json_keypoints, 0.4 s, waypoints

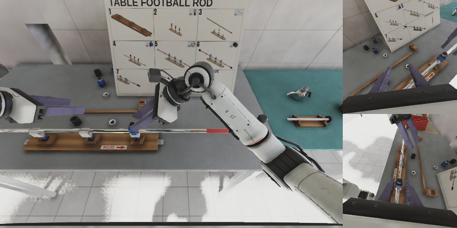R 430 116 946, 0 70 -71, 100 -1 -1, 38. L 482 337 966, 60 -35 -72, -50 -86 1, 62. Base. Head 0 52. Camera 145 0 1351, 62 0 -79, 0 -100 0
{"right": {"points": [430.0, 31.7, 1031.1, 400.9, 116.4, 946.2, 458.8, 116.1, 945.8]}, "left": {"points": [410.0, 379.4, 1052.2, 460.8, 301.4, 966.0, 502.2, 372.7, 965.4]}, "base": [0.0, 0.0, 0.000], "head": [0.000, 0.907]}

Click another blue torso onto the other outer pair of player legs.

{"right": {"points": [411.3, -86.4, 1055.7, 403.4, 2.8, 970.7, 459.5, -11.5, 970.2]}, "left": {"points": [539.2, 382.5, 1008.3, 608.5, 319.0, 923.0, 631.4, 398.3, 922.5]}, "base": [-0.3, 0.0, 0.000], "head": [-0.002, 0.906]}
